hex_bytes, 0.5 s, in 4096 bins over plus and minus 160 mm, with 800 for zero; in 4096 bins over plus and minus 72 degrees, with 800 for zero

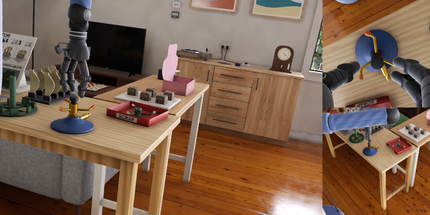R -281 283 1153, 0 100 0, -69 0 72, 62, tips 0 -43 177, 15 42 178, -15 41 178. Base. Camera 431, 3 26 96, 99 -12 0

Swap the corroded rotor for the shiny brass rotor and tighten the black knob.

7FB7FB46D800800800945800800800800800800800800800800800800
